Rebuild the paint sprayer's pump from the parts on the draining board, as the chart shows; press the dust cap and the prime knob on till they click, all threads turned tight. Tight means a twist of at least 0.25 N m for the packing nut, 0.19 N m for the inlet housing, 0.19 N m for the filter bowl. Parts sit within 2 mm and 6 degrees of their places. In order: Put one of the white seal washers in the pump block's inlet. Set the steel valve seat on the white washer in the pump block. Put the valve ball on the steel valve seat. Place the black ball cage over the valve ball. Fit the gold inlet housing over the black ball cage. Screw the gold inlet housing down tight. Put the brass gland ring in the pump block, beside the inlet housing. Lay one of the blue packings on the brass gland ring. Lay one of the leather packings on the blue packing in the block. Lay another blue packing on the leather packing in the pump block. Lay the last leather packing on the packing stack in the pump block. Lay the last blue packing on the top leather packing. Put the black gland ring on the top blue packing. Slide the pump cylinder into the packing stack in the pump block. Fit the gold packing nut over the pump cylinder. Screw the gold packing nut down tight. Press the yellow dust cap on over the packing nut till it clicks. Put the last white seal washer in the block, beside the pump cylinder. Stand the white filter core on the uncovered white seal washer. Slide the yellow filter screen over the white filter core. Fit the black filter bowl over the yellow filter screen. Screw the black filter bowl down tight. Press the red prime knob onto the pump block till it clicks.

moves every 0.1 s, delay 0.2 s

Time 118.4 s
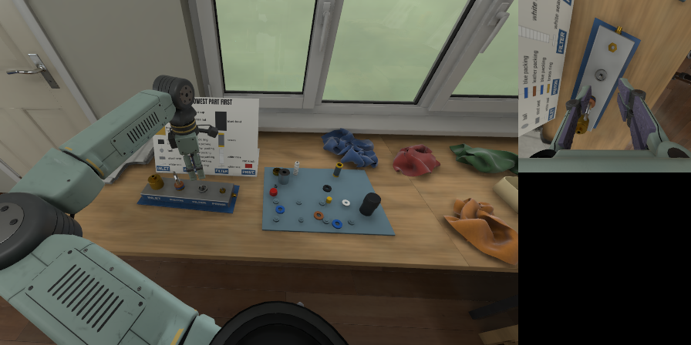C544 R459613367499600500527501404044e427564283

R556510486
R555510486
R554510487
R555510487
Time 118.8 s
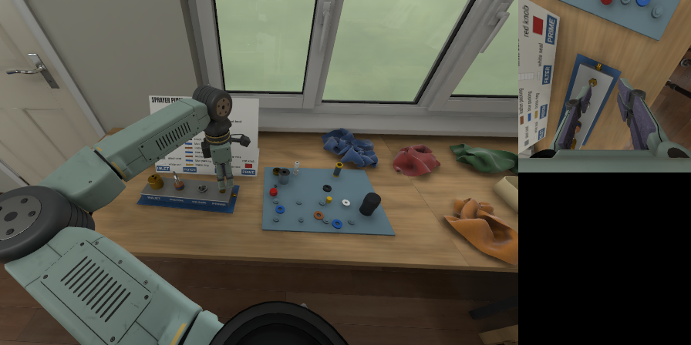C544 R481617362499600500527500404044e429565289

R556510486
R556509486
R554509487
R554509487
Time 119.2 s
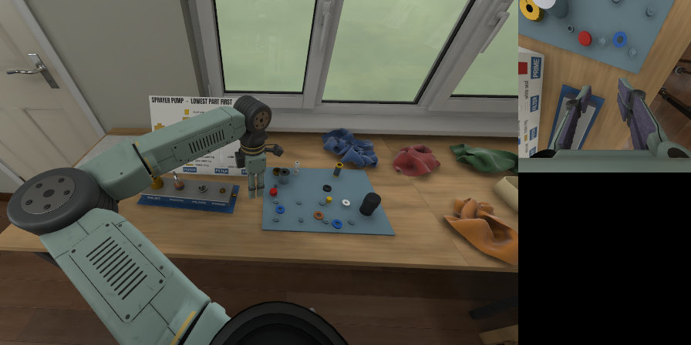C544 R504621356499600500527500404044e435564298

R554510486
R555509486
R555509486
R554509487
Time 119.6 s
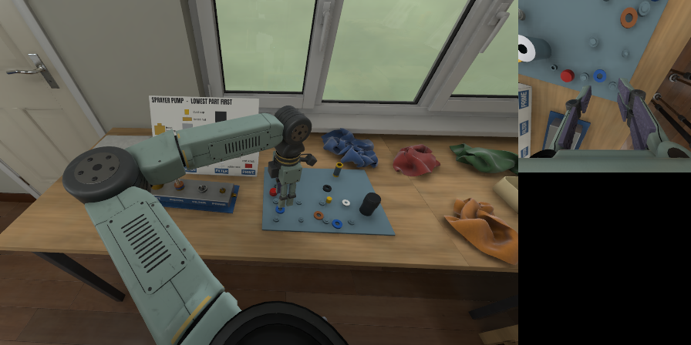C544 R527625350499600500527500404044e446564311

R555510487
R555510487
R553510487
R551511487e543509523
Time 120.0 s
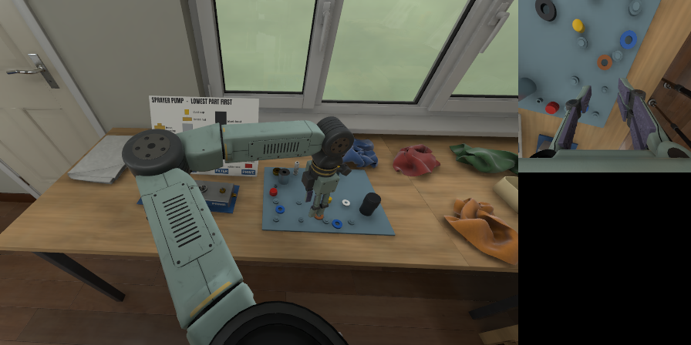C544 R550629345499600500527500404044e462564323

R539515490e535510517
R524518494
R509515498
hold
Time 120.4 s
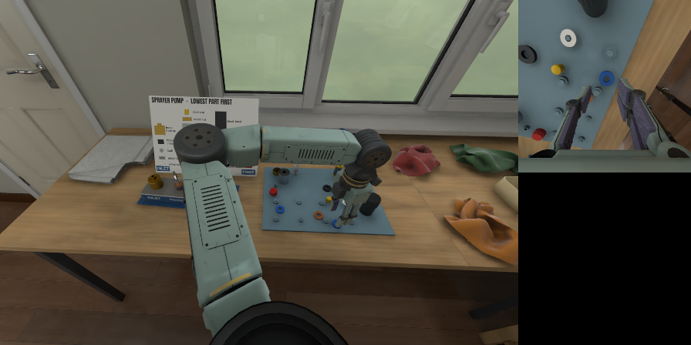C544 R565634341499600500527500404044e475566330

R500502500
hold
hold
hold
R500506500
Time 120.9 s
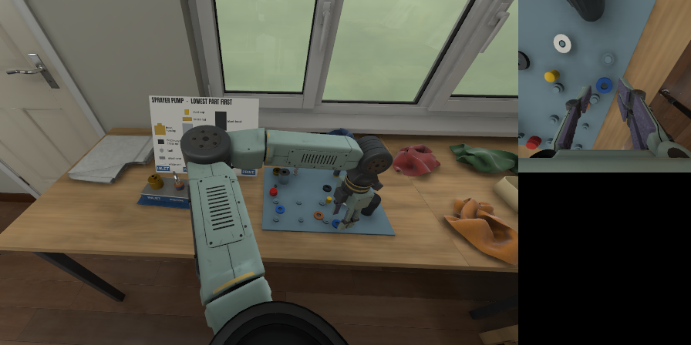C544 R567637341500600500527500404044e477568331

R500512500
R500516500
R500514500500500500475
R500509500
hold
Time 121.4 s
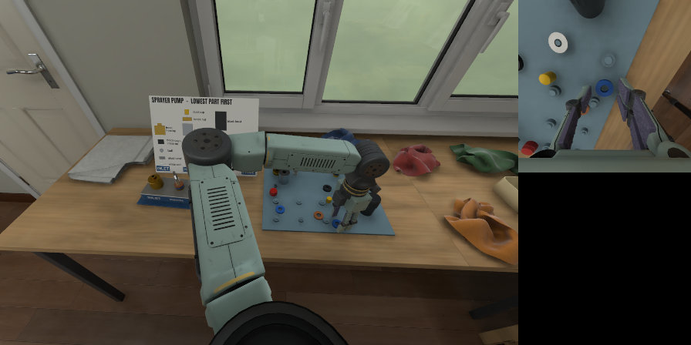C544 R567642341500600500527500404044e477570331

hold
R500501500
hold
hold
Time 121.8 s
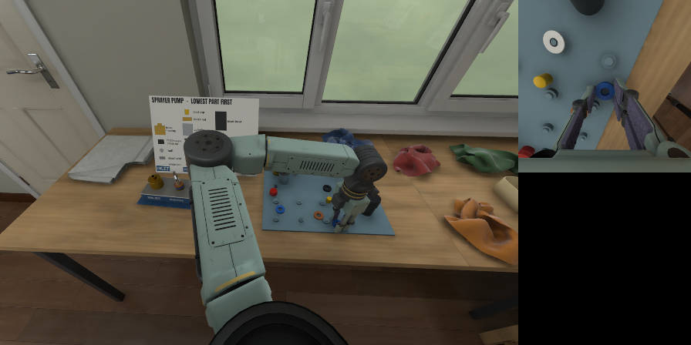C544 R567643341500600500527500404030e477571331

hold
hold
R500492500
R497482501
R486472504
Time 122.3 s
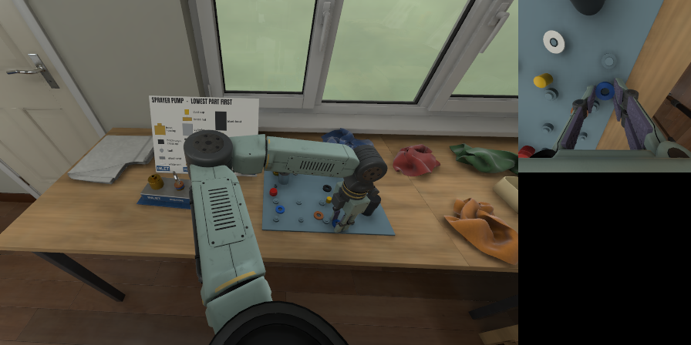C544 R567643341500600500527500404029e477570331

R473470507
R458476510
R448484513
R443489514
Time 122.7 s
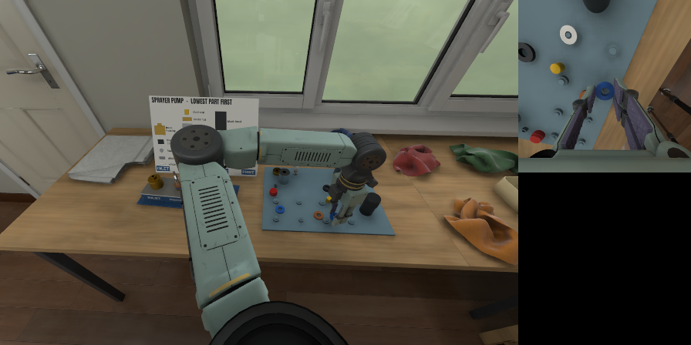C544 R559632343500600500527500404029e468565326

R444490513
R445490514
R445490514e465502470
R444490514
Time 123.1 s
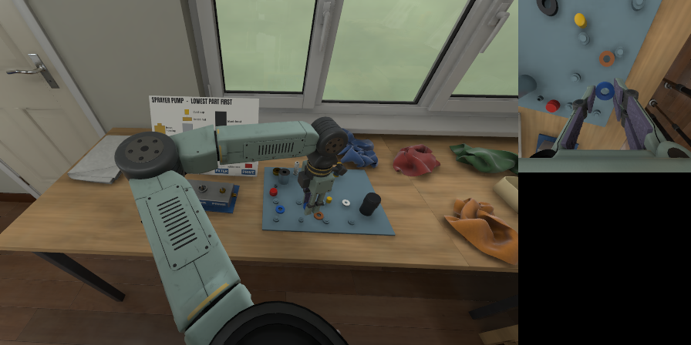C544 R536627348501600500527500404029e450564314

R443489514
R444489514
R444490514
R443490514
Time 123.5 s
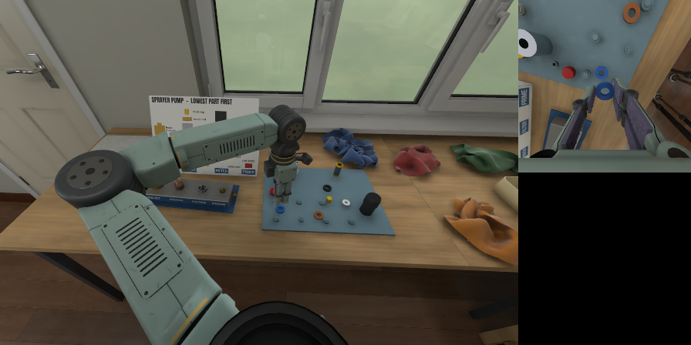C544 R516623353501600500527500404029e440564304

R444490514
R445489514
R444489514
R443489514
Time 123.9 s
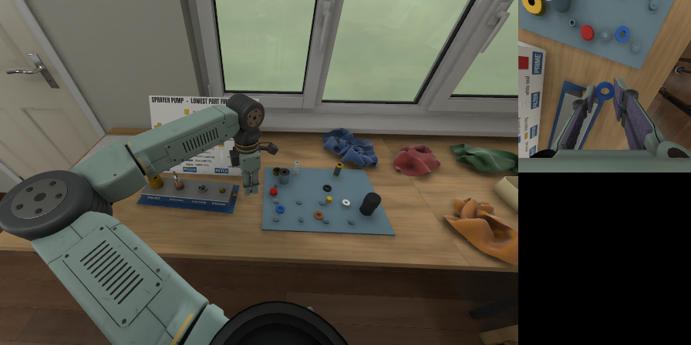C544 R490619360501600500527499404029e430564290

R443489514
R445490514
R445490514
R444490514
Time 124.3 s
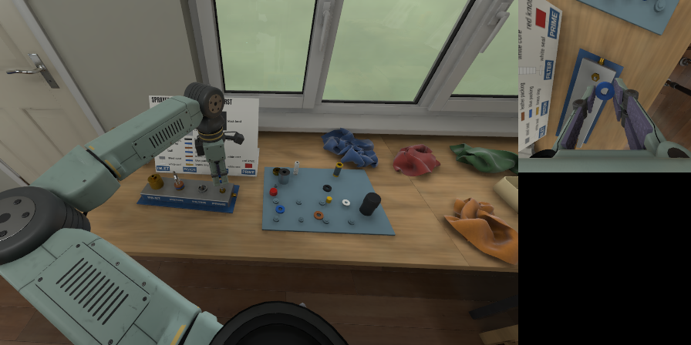C544 R469614364501600499527499404029e427564285

R444490514
R447493513
R451497512
R467507509
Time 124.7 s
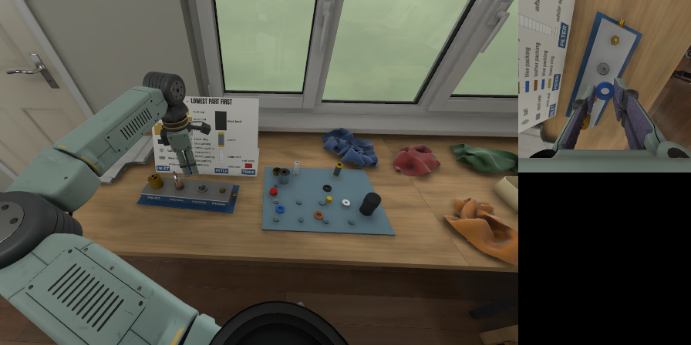C544 R443610371501600499527499404029e427563283

R486515505
R497513502
hold
hold
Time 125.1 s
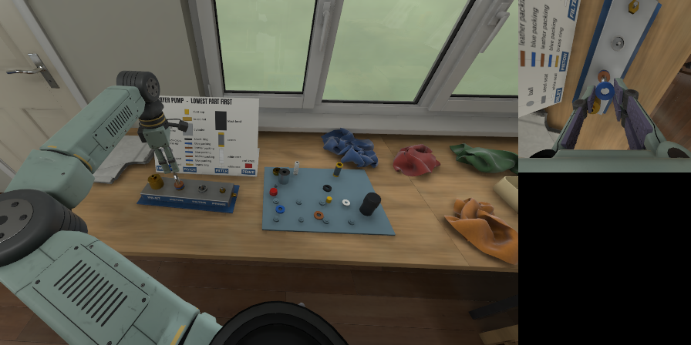C544 R431613374500600499527499404029e427565284

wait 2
R501502500
R501505501
R501511501
R500516500
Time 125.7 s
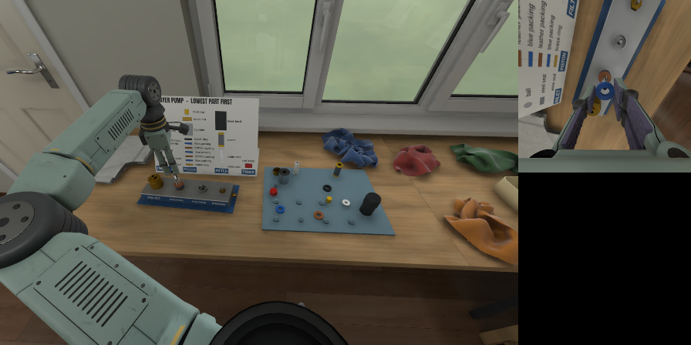C544 R432614374500600500527500404029e427566284

R500521499
R500524500
R500525501
R500524500
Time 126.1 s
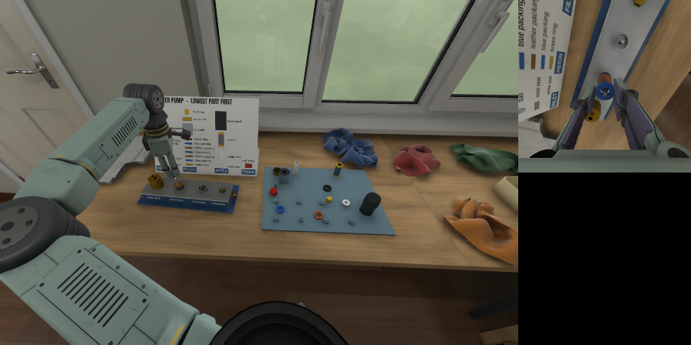C544 R432620374500600500527500404029e426568284

R500519500
R500512500
R500506500
hold
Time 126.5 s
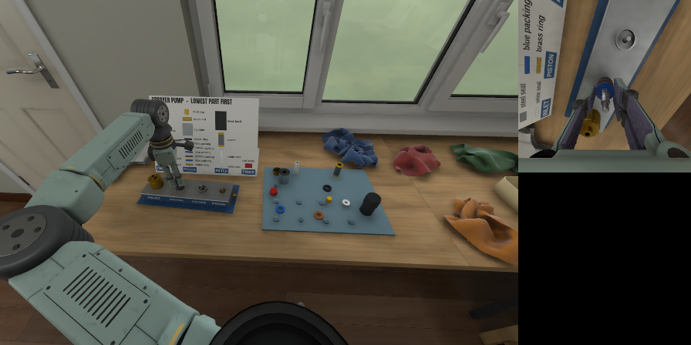C544 R432630374500600500527500404029e425573284

hold
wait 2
R500500500500500500510
hold
hold
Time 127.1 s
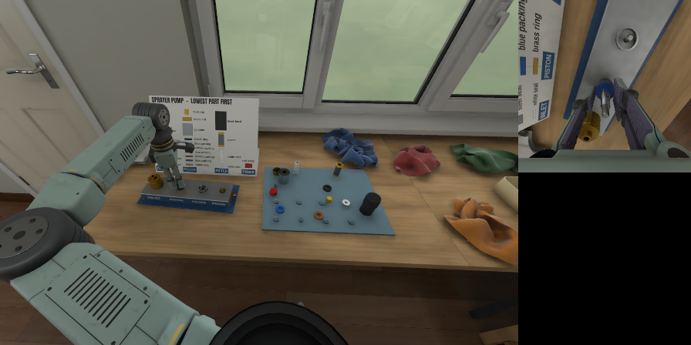C544 R432630374500600500527500404029e425574284

hold
hold
hold
R500496500
R500488500
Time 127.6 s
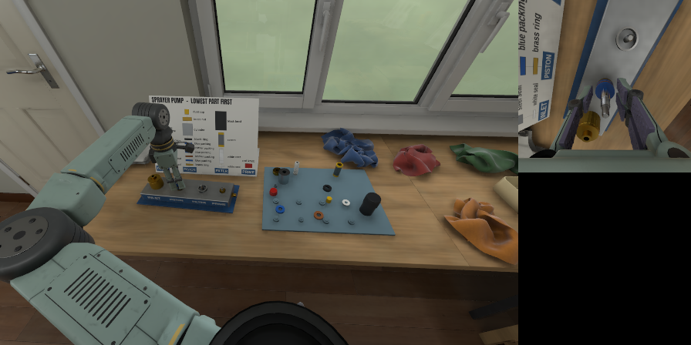C544 R432631374500600500527500404039e425574284

R500478500
R500469500
R501464500
R502462500
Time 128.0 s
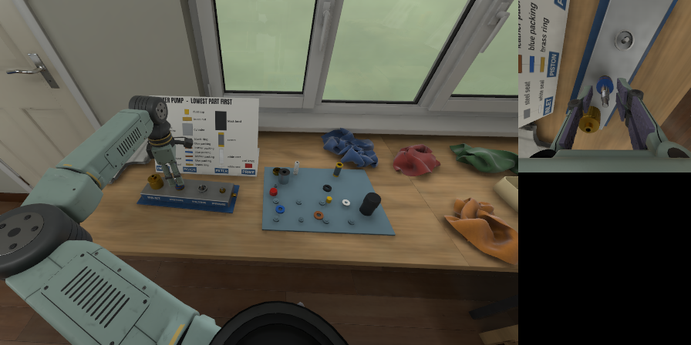C544 R431622374500600500527500404039e426570284

R513470498500502500500
R531484493500504500500
R546498490500505500505e498501496
R553506489500507500500
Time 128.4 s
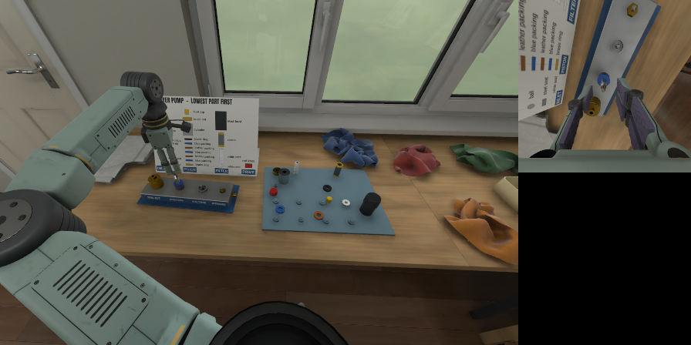C544 R437610373500600500525500403039e427563284

R554510489500509499500
R554511489499510499500
R553511489499512499500
R555511489499514500500
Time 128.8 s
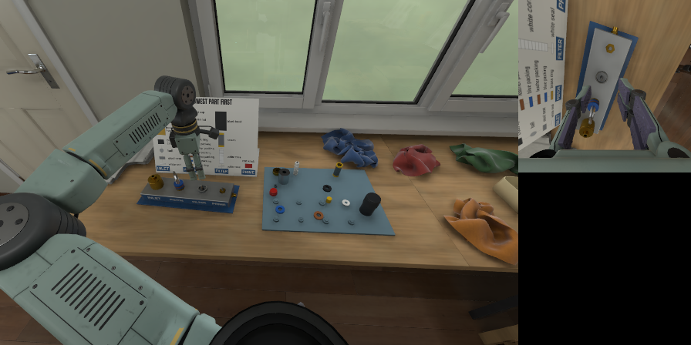C544 R459614368500600500513500401044e427565284

R553511489500516500500
R553511489500518499500
R553511489500519499500
R553510489500520499500
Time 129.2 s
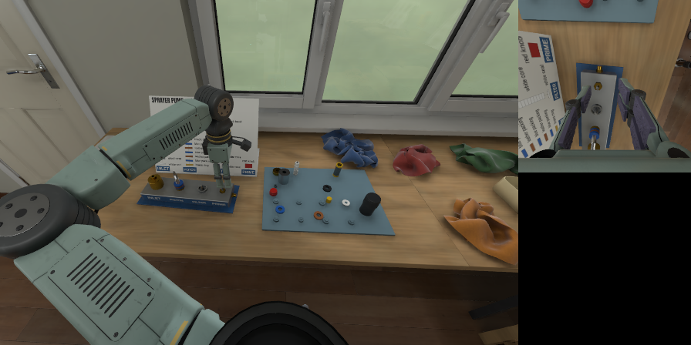C544 R482618364499600500491500400044e430567290

R554510489500520499500
R554510489499520500500
R553510489499518500500
R554510488500517499500
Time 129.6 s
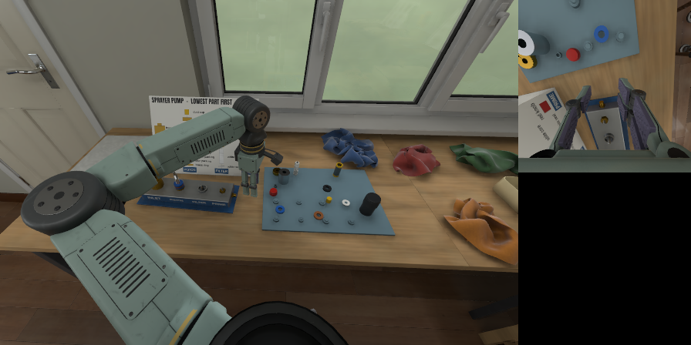C544 R504623359500600500463500407044e436568300

R554511488500515499500
R553510489500513500500
R553510490500512500500
R554510489500510499500e534508529
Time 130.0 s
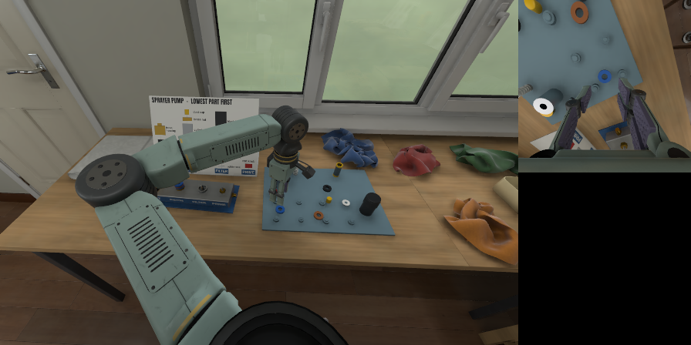C544 R526627355499600500444499417044e446569312

R551511489500507499500
R549513489500506499500
R538515492500505500500
R521517496
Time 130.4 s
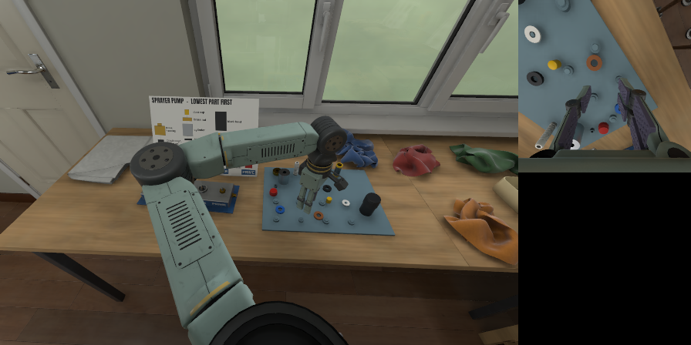C544 R547632350500600500434500425044e461572324

R508515499
R502508500
hold
hold
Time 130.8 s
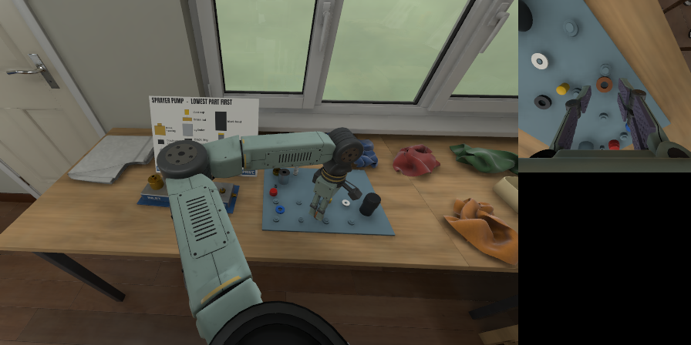C544 R553637349499600500432499426044e466574327

hold
hold
R500506500
R500512500
R500516500
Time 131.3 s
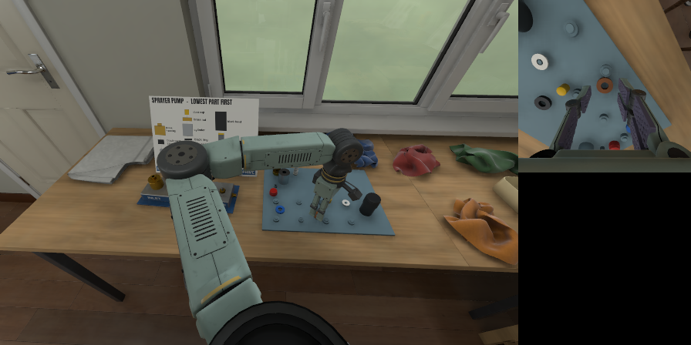C544 R553638349500600500432500426044e466575327

R500514500500500500474
R500510500
hold
hold
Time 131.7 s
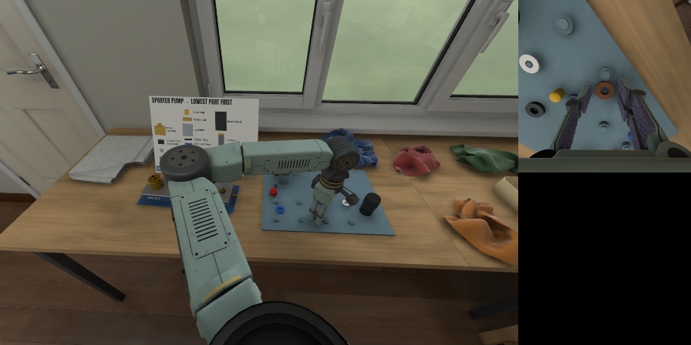C544 R553643349500600499432499426039e466577327

hold
hold
hold
hold
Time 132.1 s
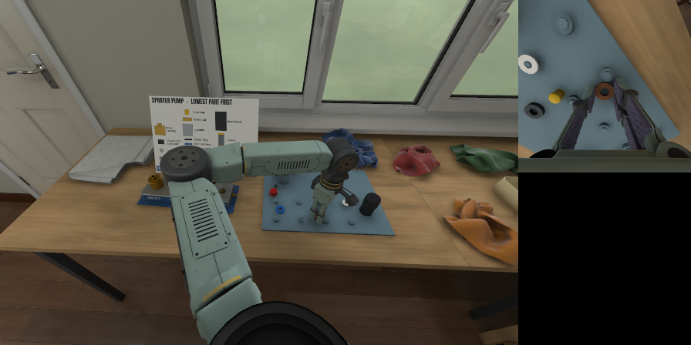C544 R553644349500600500432500426029e466577327

R500492500
R498482500500499500500
R487472503500497500500
R473470505500496500500
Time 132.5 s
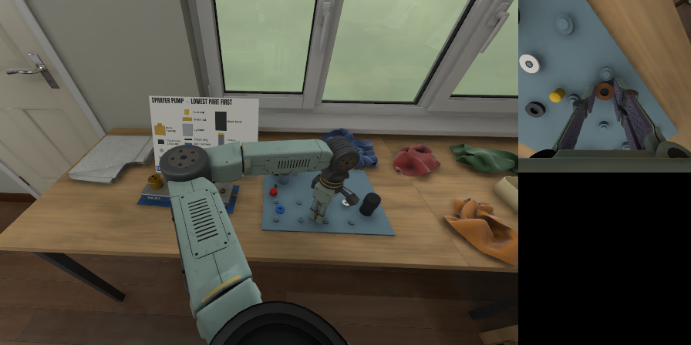C544 R553640349500600500433500426029e466576327

R459476509500494500500
R450484511500492500500
R444487512500490500500
R443488511500489500500e464499469
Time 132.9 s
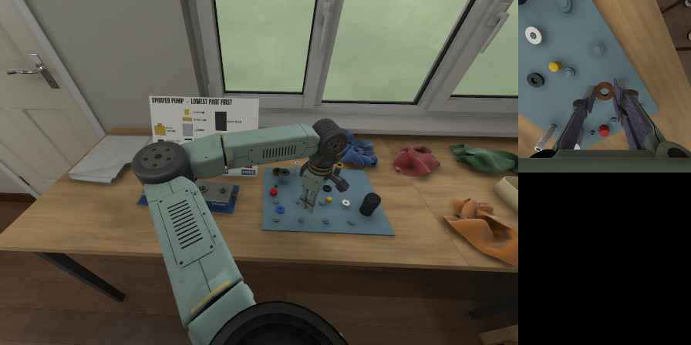C544 R538630352500600500439500421029e454571319

R444488511500487500500
R446489511499485501500
R445488512500483501500
R445489512500482501500
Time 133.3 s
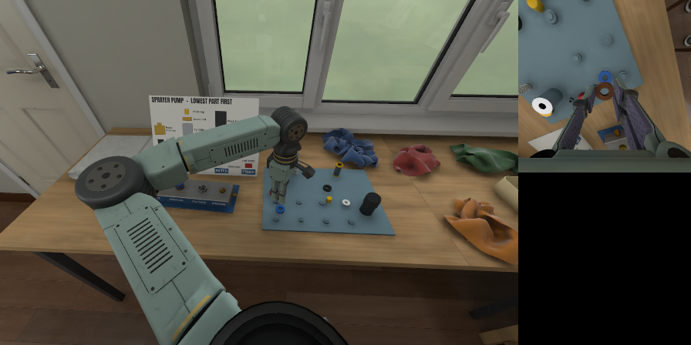C544 R515625357500600500455500411029e440569306

R444489512500481500500
R445488511500480500500
R445488511500480501500
R445488511500481501500
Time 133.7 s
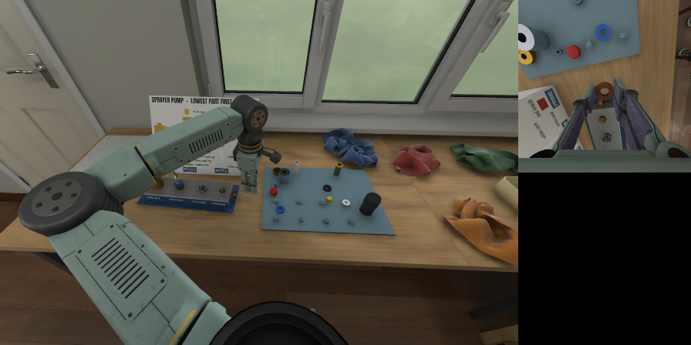C544 R492620361501600500481500402029e432567294

R445489512500482500500
R445489512500484500500
R443488512500486501500
R444488511500488501500
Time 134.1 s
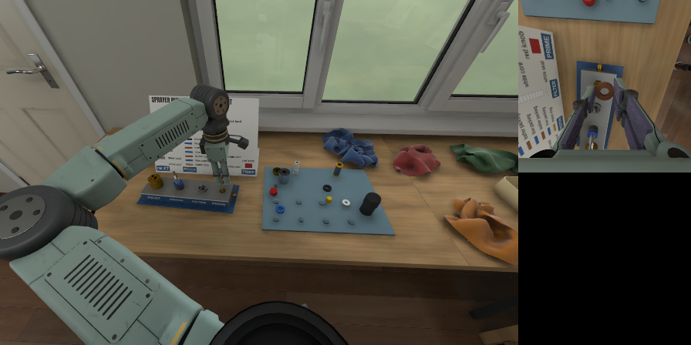C544 R469615366501600500506500400029e428565286

R444489511500489501500
R444489511500491501500
R448492511501493501500
R452496511501495501500
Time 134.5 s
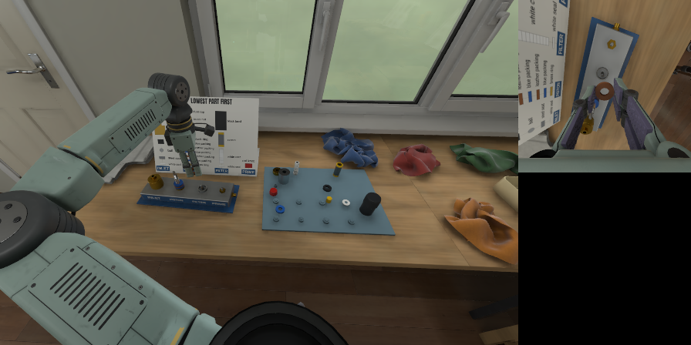C544 R446610371501600499522499402029e427563284

R467506507500497501500
R485514504
R497513501
R500506501
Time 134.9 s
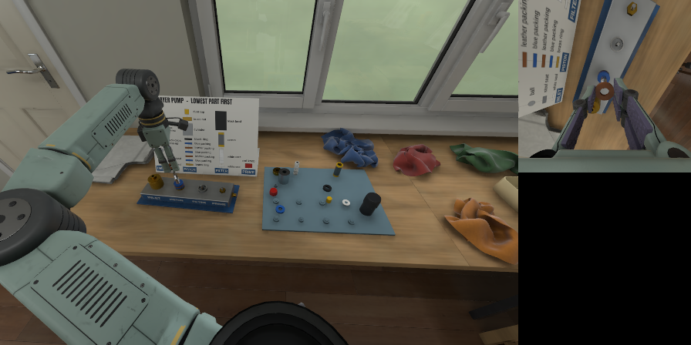C544 R432612373501600500527499404029e427564284

hold
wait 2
R501502500
R501505500
R500510500
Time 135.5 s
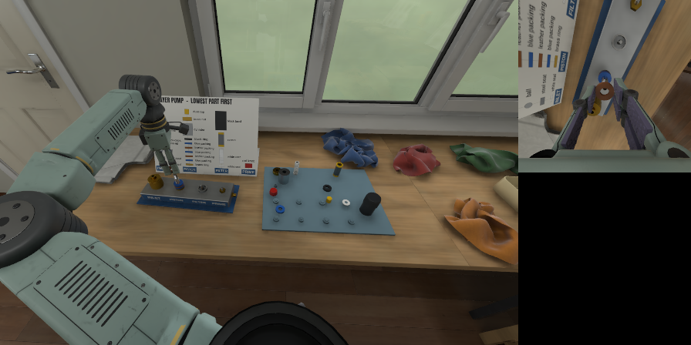C544 R432613374500600500527500404029e427565284

R500515500
R500520499
R500522500
R500523500
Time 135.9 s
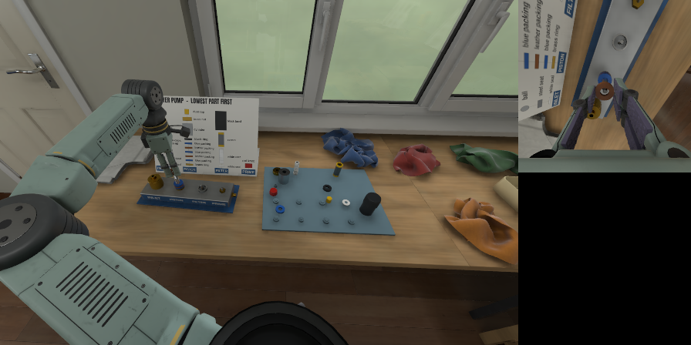C544 R432618374500600500527500404029e426568284

R501521500
R500517500
R500511500
R500505500
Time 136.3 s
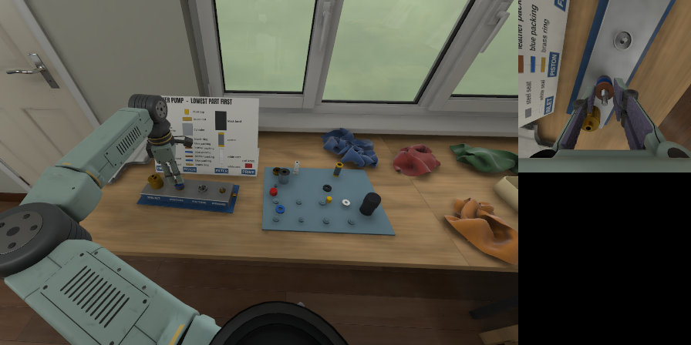C544 R432627374500600500527500404029e426572284

hold
hold
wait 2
R500500500500500500511
hold
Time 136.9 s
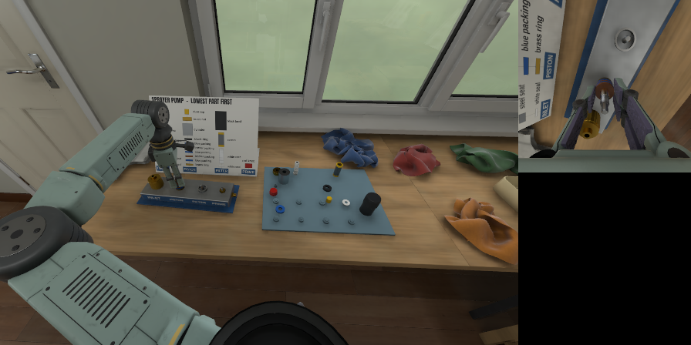C544 R432629374500600500527500404029e425573284

hold
hold
hold
hold
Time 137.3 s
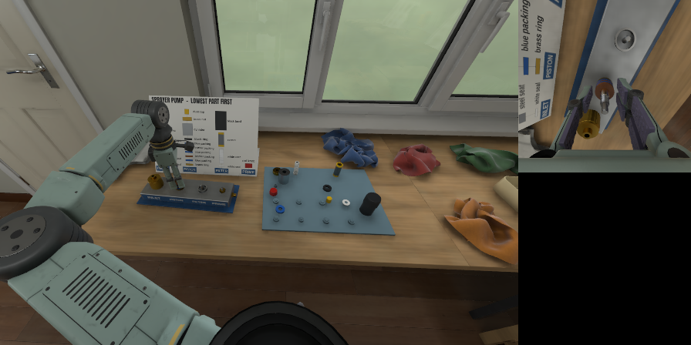C544 R432629374500600500527500404040e425573284

R500496500
R500488500
R500478500
R500469500
R502463500
